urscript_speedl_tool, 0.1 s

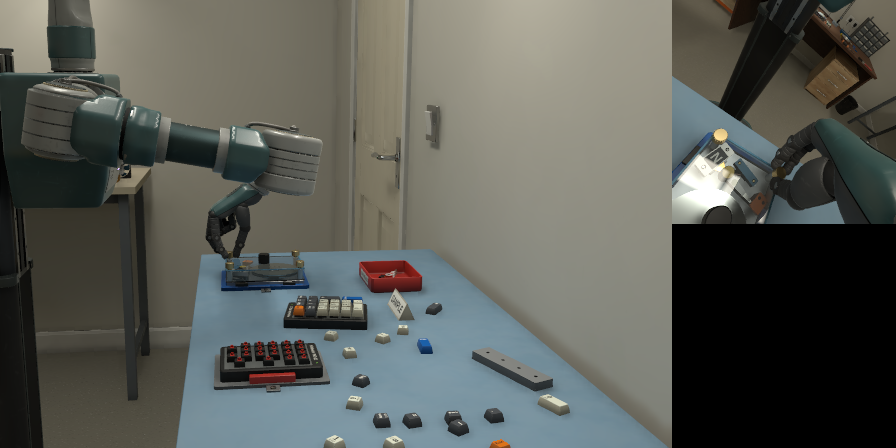R -210 343 1423, 1 100 -1, -99 1 -14, 7, tips 15 35 125, 24 56 126, 7 58 125, -10 43 56, -22 42 51. Base. Camera 1246, 0 20 98, 100 -1 0

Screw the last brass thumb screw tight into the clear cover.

speedl(in_tool([0.006, -0.001, 0.001, -0.02, -0.04, 0.61]), a=5)
rq_move(255)
set_thumb([0.000, 0.000, 0.000])
set_index([0.000, 0.000, 0.000])
set_middle([0.000, 0.000, 0.000])
set_ring([0.000, 0.000, 0.000])
set_little([0.000, 0.000, 0.000])
set_base([0.000, 0.000, 0.00])
